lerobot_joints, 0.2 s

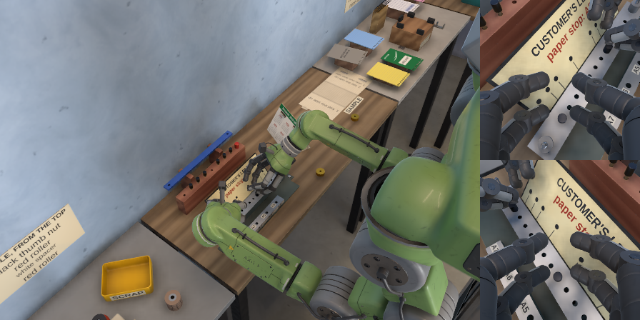R joints -5 -30 73 55 61 -85 58, 540 -14 86, 38 60 -71, 85 -53 0, 20, tips 18 -18 146, 18 18 147, -18 18 147, -18 -18 146. L joints 8 -27 65 63 69 -96 55, 541 99 86, 39 -59 -71, -84 -55 -1, 20, tips 18 18 147, 18 -18 146, -18 -18 146, -18 18 146. Torso joints 762. Base. Camera 20 602 1078, 46 -50 -74, -77 -64 -5
{"right_j1.pos": -5.2, "right_j2.pos": -29.6, "right_j3.pos": 72.9, "right_j4.pos": 55.2, "right_j5.pos": 60.8, "right_j6.pos": -84.5, "right_j7.pos": 58.4, "right_grip.pos": 16, "right_thumb_x.pos": 18.4, "right_thumb_y.pos": -18.3, "right_thumb_z.pos": 146.5, "right_index_x.pos": 18.4, "right_index_y.pos": 17.7, "right_index_z.pos": 146.7, "right_middle_x.pos": -18.4, "right_middle_y.pos": 17.9, "right_middle_z.pos": 146.6, "right_ring_x.pos": -18.4, "right_ring_y.pos": -18.4, "right_ring_z.pos": 146.5, "left_j1.pos": 7.7, "left_j2.pos": -26.6, "left_j3.pos": 65.3, "left_j4.pos": 62.6, "left_j5.pos": 69.4, "left_j6.pos": -96.4, "left_j7.pos": 55.4, "left_grip.pos": 16, "left_thumb_x.pos": 18.4, "left_thumb_y.pos": 18.3, "left_thumb_z.pos": 146.6, "left_index_x.pos": 18.4, "left_index_y.pos": -17.9, "left_index_z.pos": 146.4, "left_middle_x.pos": -18.4, "left_middle_y.pos": -18.2, "left_middle_z.pos": 146.5, "left_ring_x.pos": -18.4, "left_ring_y.pos": 18.3, "left_ring_z.pos": 146.4, "t1.pos": 762.1, "forward.pos": 0.0, "left.pos": 0.0, "turn_left.pos": 0.0}

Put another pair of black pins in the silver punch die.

{"right_j1.pos": -4.2, "right_j2.pos": -20.9, "right_j3.pos": 74.3, "right_j4.pos": 49.0, "right_j5.pos": 63.8, "right_j6.pos": -90.8, "right_j7.pos": 60.9, "right_grip.pos": 16, "right_thumb_x.pos": 18.4, "right_thumb_y.pos": -18.4, "right_thumb_z.pos": 146.5, "right_index_x.pos": 18.4, "right_index_y.pos": 17.0, "right_index_z.pos": 147.0, "right_middle_x.pos": -18.4, "right_middle_y.pos": 17.4, "right_middle_z.pos": 146.6, "right_ring_x.pos": -18.4, "right_ring_y.pos": -18.6, "right_ring_z.pos": 146.4, "left_j1.pos": 6.9, "left_j2.pos": -19.9, "left_j3.pos": 67.7, "left_j4.pos": 57.8, "left_j5.pos": 70.4, "left_j6.pos": -100.2, "left_j7.pos": 60.3, "left_grip.pos": 16, "left_thumb_x.pos": 18.4, "left_thumb_y.pos": 18.5, "left_thumb_z.pos": 146.0, "left_index_x.pos": 18.4, "left_index_y.pos": -17.6, "left_index_z.pos": 146.1, "left_middle_x.pos": -18.4, "left_middle_y.pos": -18.5, "left_middle_z.pos": 146.5, "left_ring_x.pos": -18.4, "left_ring_y.pos": 18.4, "left_ring_z.pos": 146.4, "t1.pos": 762.1, "forward.pos": 0.0, "left.pos": 0.1, "turn_left.pos": 0.0}
